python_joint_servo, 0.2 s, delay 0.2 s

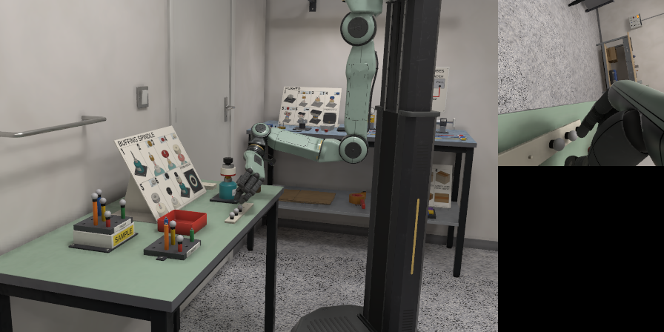R joints 27 -6 108 50 -95 -128, 478 -17 60, 57 7 -82, -11 99 1, 17, tips 19 31 148, 20 82 150, 8 52 90, -13 48 80. Torso joints 690. Base. Camera 831 1620 523, -22 -95 -21, -97 22 2
arm.servo_j([0.480, -0.112, 1.884, 0.871, -1.656, -2.235])
arm.gripper.move(0.017)
arm.move_thumb(0.019, 0.031, 0.148)
arm.move_index(0.020, 0.082, 0.150)
arm.move_middle(0.008, 0.052, 0.090)
arm.move_ring(-0.013, 0.048, 0.080)
torso.move(0.690)
base.move(0.000, 0.000, 0.000)

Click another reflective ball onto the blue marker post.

arm.servo_j([0.474, -0.113, 1.877, 0.859, -1.648, -2.240])
arm.move_thumb(0.020, 0.031, 0.148)
arm.move_index(0.020, 0.081, 0.150)
arm.move_ring(-0.013, 0.048, 0.079)
base.move(0.000, 0.000, -0.001)
